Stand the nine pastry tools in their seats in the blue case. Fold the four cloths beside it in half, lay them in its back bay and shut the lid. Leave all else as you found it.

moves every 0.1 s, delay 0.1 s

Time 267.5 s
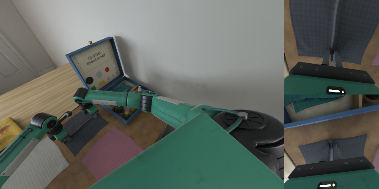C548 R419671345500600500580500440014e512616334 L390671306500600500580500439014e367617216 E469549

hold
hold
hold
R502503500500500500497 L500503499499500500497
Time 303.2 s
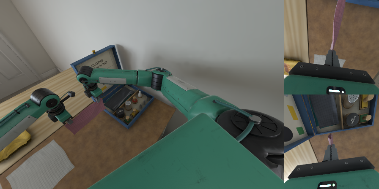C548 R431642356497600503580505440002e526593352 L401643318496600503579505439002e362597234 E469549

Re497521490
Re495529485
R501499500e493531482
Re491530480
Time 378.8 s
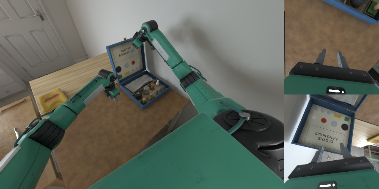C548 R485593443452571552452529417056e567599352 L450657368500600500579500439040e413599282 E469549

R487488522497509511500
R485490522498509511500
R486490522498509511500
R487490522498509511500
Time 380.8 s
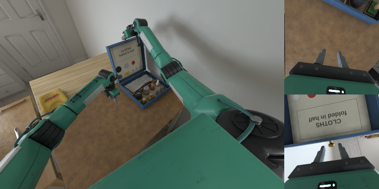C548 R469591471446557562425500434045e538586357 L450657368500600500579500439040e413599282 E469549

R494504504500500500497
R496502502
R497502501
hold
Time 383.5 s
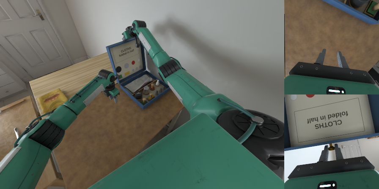C548 R467593472446557562425500434022e537585357 L450657368500600500579500439040e413599282 E469549

R500498497500500500504
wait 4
R502497494
R505496491
R509495487
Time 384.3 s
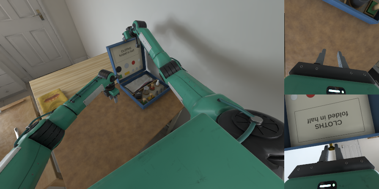C548 R468593471446557562425500434022e538586357 L450657368500600500579500439040e413599282 E469549

R511495484
R513495481499500500500
R515495480e514514496
R515496480
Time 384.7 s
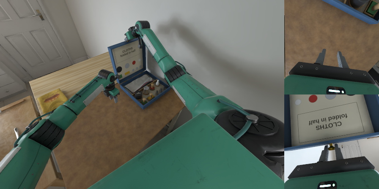C548 R473591465446558561425500434022e545592356 L450657368500600500579500439040e413599282 E469549

R515496480500500499500
R515497480
R515498480
R515499480
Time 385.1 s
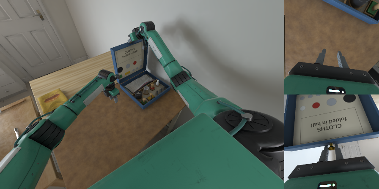C548 R481591456447558561425500434022e556600352 L450657368500600500579500439040e413599282 E469549

R514499480499500499500
R513500482
R510500485
R507500488
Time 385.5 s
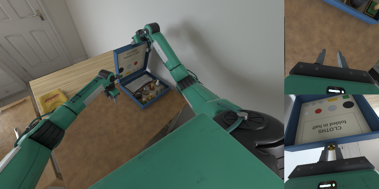C548 R487591449447559561425500434022e564604350 L450657368500600500579500439040e413599282 E469549

R504499491
R502499495
hold
R499498498
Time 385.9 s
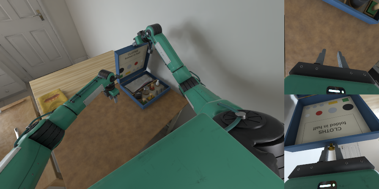C548 R489592448447559561424500434022e566605349 L450657368500600500579500439040e413599282 E469549

hold
R499498497
R502499494
R505500490e503506497
R510501486e508508494
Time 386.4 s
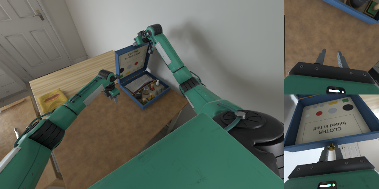C548 R490592446447559561425500434022e567605349 L450657368500600500579500439040e413599282 E469549

R513503482e513508493
R515505479
R517506478499500499500
R517507478
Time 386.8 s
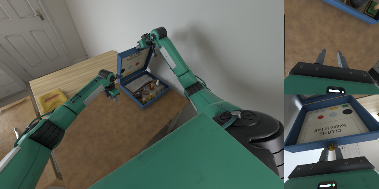C548 R497594438447559561424500434022e576610344 L450657368500600500579500439040e413599282 E469549

R516508478
R516509478
R516510478
R516511479
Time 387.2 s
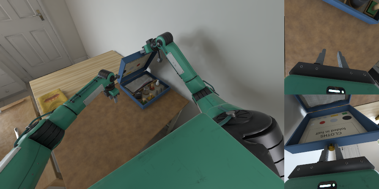C548 R504599429448560561424500435022e587614337 L450657368500600500579500439040e413599282 E469549

R516512479499499499500e517509484
R515513479e516509484
R515514480
R514515480
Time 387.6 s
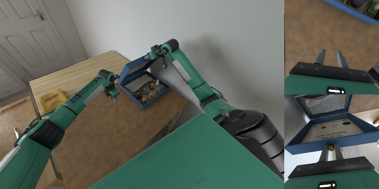C548 R511604422448560560425500434022e593617331 L450657368500600500579500439040e413599282 E469549

R514516481
R514516482499500499500
R514517482
R513518483
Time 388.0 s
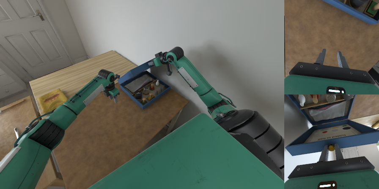C548 R518613414448561559425500434022e604620320 L450657368500600500579500439040e413599282 E469549

R512518483
R511517486
R508514488
R506510491
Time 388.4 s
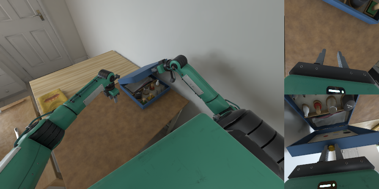C548 R523620409448561559425500434022e609622314 L450657368500600500579500439040e412599282 E469549

R504507493499500500500
hold
hold
hold
R501502497
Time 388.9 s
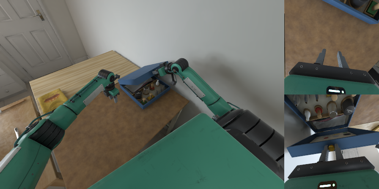C548 R524623407448562559425500434022e611622310 L450657368500600500579500439040e413599283 E469549

R503506494
R506511492
R507515490500500499500
R508518489
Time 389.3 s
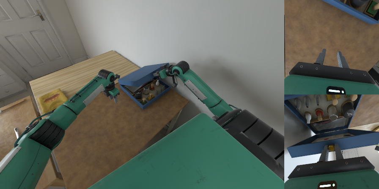C548 R527628404448562559425500434022e613624306 L450657368500600500579500439040e413599283 E469549

R508519489
R508521489
R508522490499500500500
R508522490
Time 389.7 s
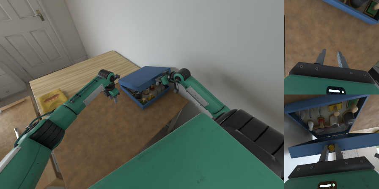C548 R530637400448563559425500434022e616626298 L450657368500600500579500439040e413599283 E469549

R507522491
R506522492
R506523492500500499500
R506523493
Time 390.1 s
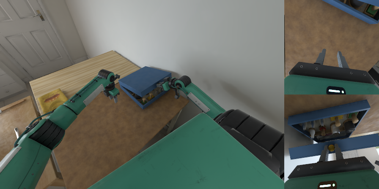C548 R533648397449563558425500434022e617628291 L450657368500600500579500439040e413599283 E469549

R505523493
R505524494
R504523495499501499500
R503520496
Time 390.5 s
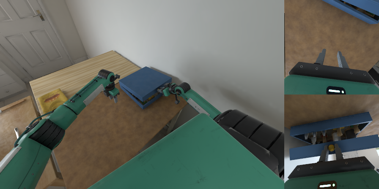C548 R535659394449564558425500434022e616630286 L450657369500600500579500439040e413599283 E469549

R502516497
R502512497500500500500
R501507498
R501503498
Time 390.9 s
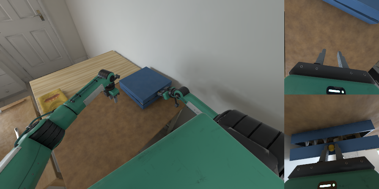C548 R536665393450564558425500434022e616631284 L450657368500600500579500439040e413599283 E469549

R500499499
hold
hold
R500499499
R500501499
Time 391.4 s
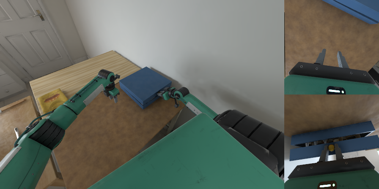C548 R536666393450564558425500434022e616632284 L450657368500600500579500439040e413599283 E469549

R501502499
R501502499
R501503499
R501503499
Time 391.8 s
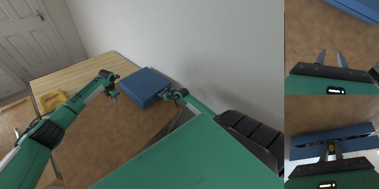C548 R536668393449564558425500434022e616632284 L450657368500600500579500439040e413599283 E469549

R501503499
R501502499
R501502499
R501502499
